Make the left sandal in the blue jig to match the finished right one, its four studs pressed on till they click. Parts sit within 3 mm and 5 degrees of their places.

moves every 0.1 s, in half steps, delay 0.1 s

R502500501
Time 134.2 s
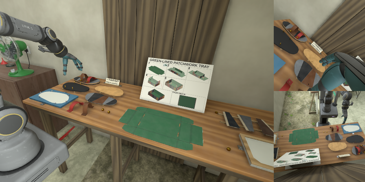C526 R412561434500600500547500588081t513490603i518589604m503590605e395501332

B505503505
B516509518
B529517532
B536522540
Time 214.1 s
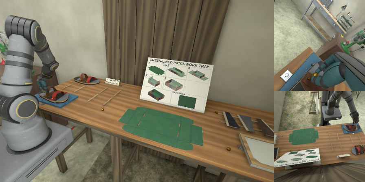C526 R354602448500600500407500538003t513529604i513551605m506538553e402509384

Rm500500501
Rm500500502
hold
hold
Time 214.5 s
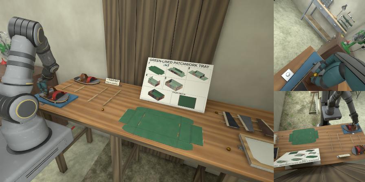C526 R354604448500600500407500538004t513528604i513552605m506538555e402509384

R503502499
R503506499
R503510499501500498500
R503512499
R502514501
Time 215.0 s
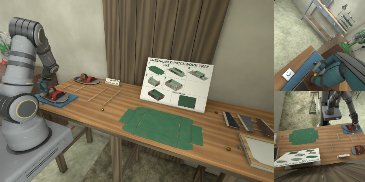C526 R354605448500600500407500538004t513528604i513552605m506538555e403509385

R502514501
R502512501
hold
hold
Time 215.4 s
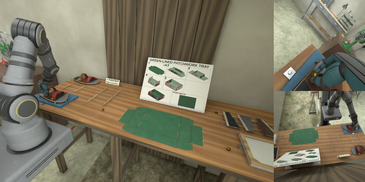C526 R354607448501600500407501538004t513528605i513552605m506538555e403510386

R502502501
hold
hold
hold
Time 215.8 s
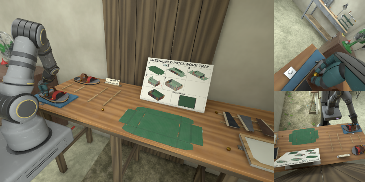C526 R354607448501600500407501538004t513528605i513552605m506538555e403510386

Rt500503499i500498499
Rt500501500i500499500
Rt500499500i500501500
Rt500498500i500502500
Rt500498500i500502500
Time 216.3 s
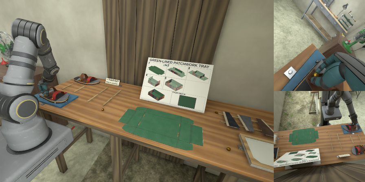C526 R354607448501600500407501538006t513527605i513553605m506538555e403510386

Rt500498500i500502500
Rt500497500m500500501
Rm500498503
R503498499m500500503
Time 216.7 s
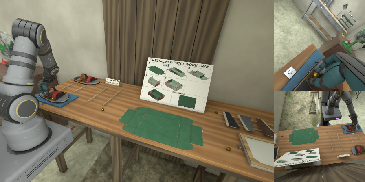C526 R354607448501600500407501538009t513525605i513555605m506538555e403510386

R503496499m500500502
R503492499m500500502
R502488501
R502484501
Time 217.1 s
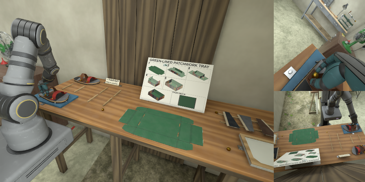C526 R354607448501600500407501538010t513523605i513555605m506537558e403510386

R501482503m499500502
R502484501
hold
Rm500500502
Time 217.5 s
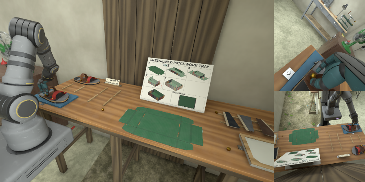C526 R354604449501600500407501538010t513523605i513555605m505536560e402509384

hold
Rm500500502
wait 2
Rt500506500i500496500
R502500501
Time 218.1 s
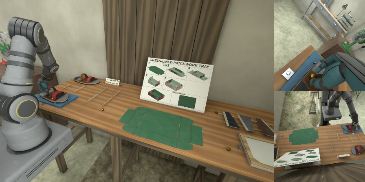C526 R354604449501600500407501538010t513523605i513555605m505536562e402509384

hold
Rt500505500i500496500
Ri500496500
Ri500496500
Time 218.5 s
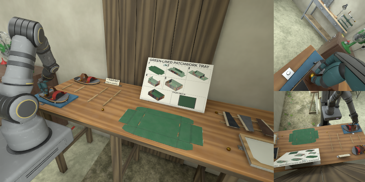C526 R354604449501600500407501538000t513531605i513550605m505536562e403509384

Rt501508497i501493498m500500499
Rt500501500i500499500m500501500
Rt500499500m500501500
R500500500m500500501
R500502500
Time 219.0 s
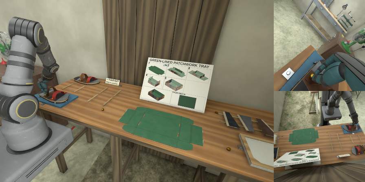C526 R354604449501600500407501538000t513532604i513547605m505537562e402509384

R500504500
R502506501
R503512499
R503514499
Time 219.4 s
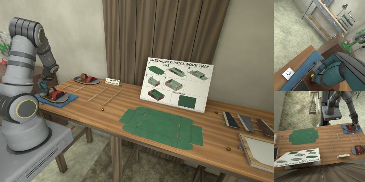C526 R354605449501600500407501538000t513532604i513547605m505537563e403509385

R503518499
R503520499
R504522500
R504522500
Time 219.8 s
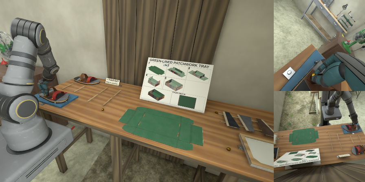C526 R354606449501600501407500538000t513531604i513548605m505537563e403510386

R504524500t500503499i500498499m500500499
R504524500t501507498i501494498m500500498
Rm500500497
hold
Rm500500498
hold
Rm500500499
hold
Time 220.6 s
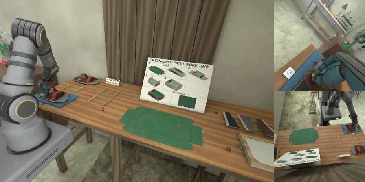C526 R354606449500600501407500538000t513532604i514548605m505537559e403510386

R503520499t500503499i500497499
R503512499t499500500i500499500
R503504499t500499500i500501500
R502494501t500498500i500502500
R502482501t501497500i500503500
R502472501t500496500i499503500
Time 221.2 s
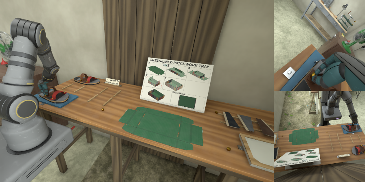C526 R354606449501600500407501538000t513531604i514549604m505537559e403510386

R504452500t500490501i499510501m500500501
R511430498t500489501i499511501m500500502
R528416494t500490500
R550412487500502500500t500494500m500500502
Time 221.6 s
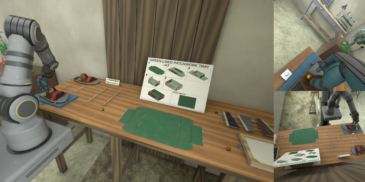C526 R355597448501600500407501538016t513520605i513560605m505537561e401506379

R581428477
R612450470500504500500i500501500
R638472465
R655488458498504499500
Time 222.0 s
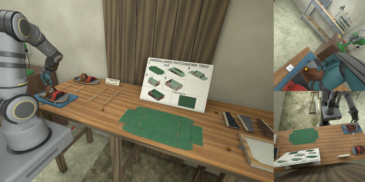C526 R370587445501600501408500539020t512517604i513561606m505537562e400503369

R664496458498504499500
R669498455497506501500
R669500455
R672500454500506500500
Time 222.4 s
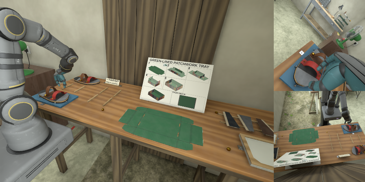C526 R392587439500600500409500541020t512517605i513562606m505537562e401502365

R672500454500506500500
R672502454
R671508456498504499500
R669518455498504499500
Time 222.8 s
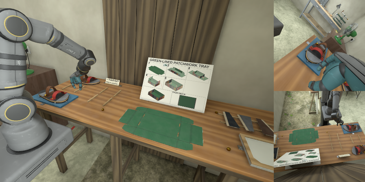C526 R421587432500600501410500544020t512517605i513562606m505537562e408503366

R661540459498506499500
R645568461
R619590468
R589604474
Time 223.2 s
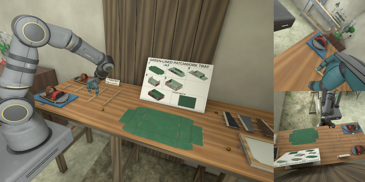C526 R442593426500600500411500546020t512517605i513562606m505537562e417506369

R560596482500502500500
R534576489
R515550495
hold
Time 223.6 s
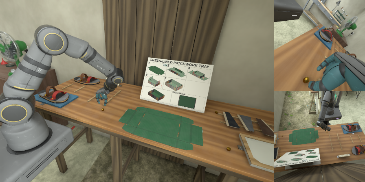C526 R452607424499600500412499547020t512517605i513562606m505537562e428513374

hold
hold
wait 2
R499508502499500497500t500503500i500497500
R499518502t501511498i501489498m500500499
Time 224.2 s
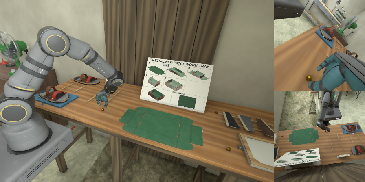C526 R452609424500600500412500547020t512517605i513562606m505537562e430514375

R499526502t500503499i500496499m500500501
R499528502t501511497i501489497m500500499
R500528500t500497501i500504501m500500501
R500526500
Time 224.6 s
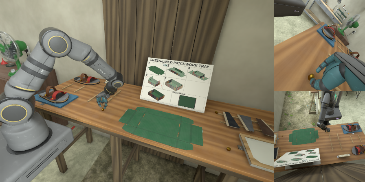C526 R452613424501600500412501547007t513525603i513552604m505537562e431516376

R500520500
hold
hold
Ri499501500
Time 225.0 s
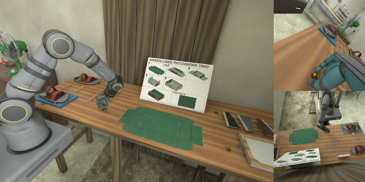C526 R452616424501600500412501547014t513521604i513558605m505537562e432517376

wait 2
Rt500506500i500496500
R502502501t500505500
Rt500505500i500495500
Rt500505500i500494500
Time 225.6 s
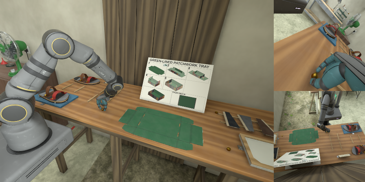C526 R452616424500600500412501547009t513525605i513556606m505537562e432517377

R503502499i500494500
Rt500501499i500497499
Rt500506499i501492498m500500499
Rt501510497i502488496m500500497
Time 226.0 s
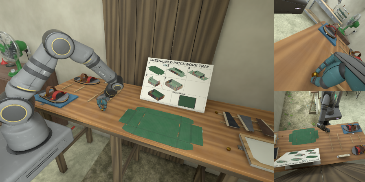C526 R452616424500600500412500547005t513528604i513553605m505537562e432517376

Rt501513496i502487496
Rm500500497
Rm500500497
hold
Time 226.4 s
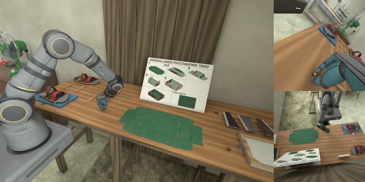C526 R452616424501600500412501547002t513529604i513552605m505537559e432517376

Rm500500497
hold
R502496501
R502486501m500500498
R499466502
R492440503
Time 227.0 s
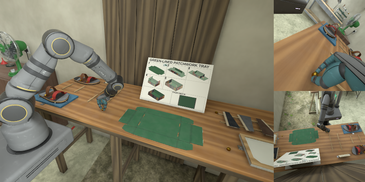C526 R452615424501600500412501547002t513529604i513552605m505537555e432517376

R479416509m500500498
R461398519
R437398532500498500500
R410410545500496500500
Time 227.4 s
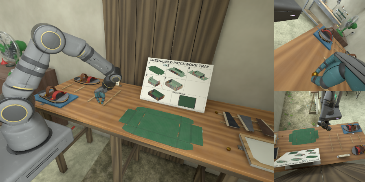C526 R447600426501600500412501547002t513529604i513552605m506537553e424510373

R386432557
R370458566499496502500
R360478571501496503500
R355492573501494503500
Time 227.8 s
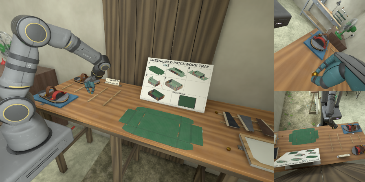C526 R432592434501600499411501545002t513529604i513552605m506537553e416506371

R353496572
R352500574500494500500
R352500574
R352500574502494501500
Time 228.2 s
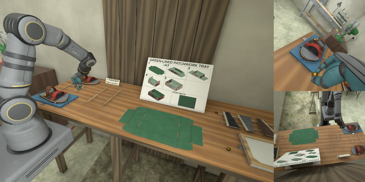C526 R406592447501600499409501542002t513529604i513552605m506537553e410506374

R352498574501494503500
R352498574
R355498571501496503500
R361500567502496501500
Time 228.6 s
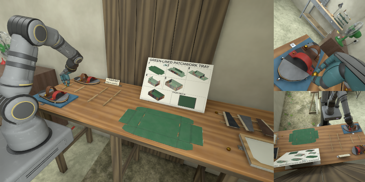C526 R386592456501600499408501540002t513529604i513552605m506537553e408507379

R377506560502496501500
R397518551
R425536540
R451554526502498501500
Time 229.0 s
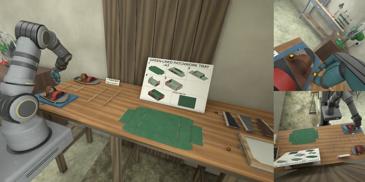C526 R365594466501600500408501538002t513529604i513552605m506537553e404513390

R473562513
R489554506
R497538501
R500520500
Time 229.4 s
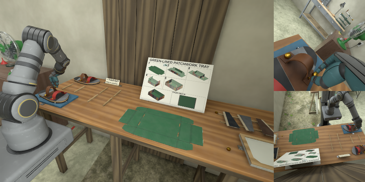C526 R362602468500600500407500537002t513529604i513552605m506537553e404517395

hold
hold
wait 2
R503502499
R504506500499500502500
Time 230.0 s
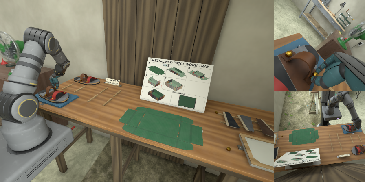C526 R362604468500600500407500537002t513529604i513552605m506537553e404517396

R504510500
R504512500
R502514501
R500514500
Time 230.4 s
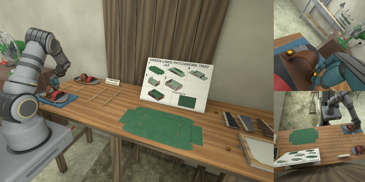C526 R362605468500600500407500537002t513529604i513552605m506537553e405518396

R500512500
hold
hold
hold
